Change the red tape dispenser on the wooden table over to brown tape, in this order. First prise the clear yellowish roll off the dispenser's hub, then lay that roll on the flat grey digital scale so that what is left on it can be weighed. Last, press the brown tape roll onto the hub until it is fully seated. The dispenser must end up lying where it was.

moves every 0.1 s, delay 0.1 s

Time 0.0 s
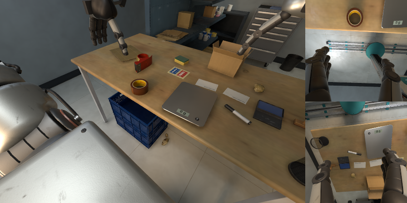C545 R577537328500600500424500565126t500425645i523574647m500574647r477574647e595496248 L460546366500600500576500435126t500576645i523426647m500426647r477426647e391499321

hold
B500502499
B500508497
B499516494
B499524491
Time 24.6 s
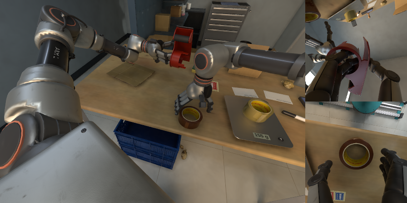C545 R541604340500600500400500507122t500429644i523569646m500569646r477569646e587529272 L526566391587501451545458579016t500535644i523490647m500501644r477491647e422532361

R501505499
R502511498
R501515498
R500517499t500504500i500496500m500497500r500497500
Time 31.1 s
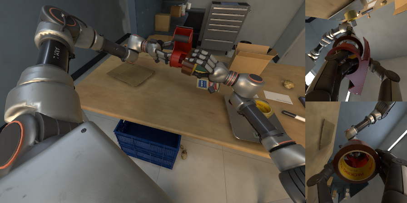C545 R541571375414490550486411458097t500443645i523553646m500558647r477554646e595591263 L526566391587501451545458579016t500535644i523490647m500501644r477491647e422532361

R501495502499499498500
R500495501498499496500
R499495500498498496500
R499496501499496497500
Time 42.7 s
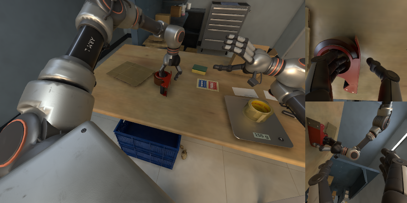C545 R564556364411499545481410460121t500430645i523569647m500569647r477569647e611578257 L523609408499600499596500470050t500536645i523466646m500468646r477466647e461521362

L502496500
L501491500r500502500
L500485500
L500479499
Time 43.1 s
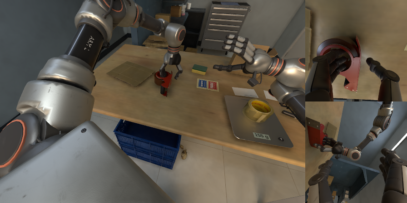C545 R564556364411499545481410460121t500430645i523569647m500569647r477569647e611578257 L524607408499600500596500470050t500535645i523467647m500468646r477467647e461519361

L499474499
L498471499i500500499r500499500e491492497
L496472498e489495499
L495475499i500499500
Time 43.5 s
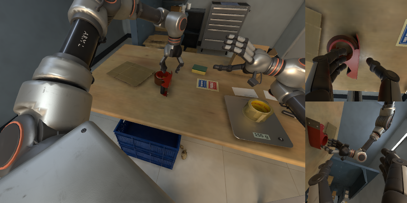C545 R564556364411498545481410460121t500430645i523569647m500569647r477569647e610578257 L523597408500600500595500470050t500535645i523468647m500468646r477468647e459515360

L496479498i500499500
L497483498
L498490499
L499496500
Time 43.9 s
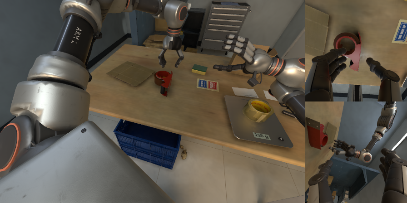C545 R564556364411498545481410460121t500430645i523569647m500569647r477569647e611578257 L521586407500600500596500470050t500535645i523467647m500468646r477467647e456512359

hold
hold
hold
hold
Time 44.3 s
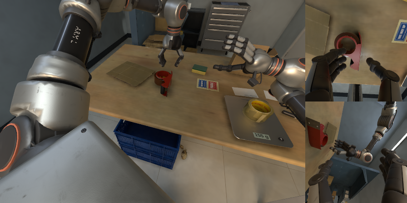C545 R564556364411499545481410460121t500430645i523569647m500569647r477569647e611578257 L521586407499600500596500470050t500535645i523467647m500468646r477467647e455511358

hold
hold
hold
hold
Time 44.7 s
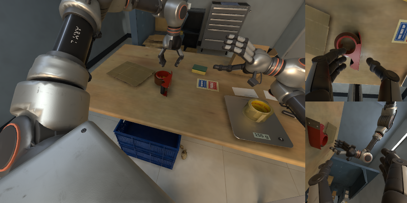C545 R564556364411499545481410460121t500430645i523569647m500569647r477569647e611578257 L521586407499600500596501470050t500535645i523467647m500468646r477467647e456511358

hold
hold
hold
hold
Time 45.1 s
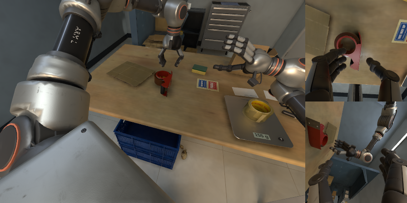C545 R564556364411499545481410460121t500430645i523569647m500569647r477569647e611578257 L521586407499600500596501470050t500535645i523467647m500468646r477467647e456511358

done
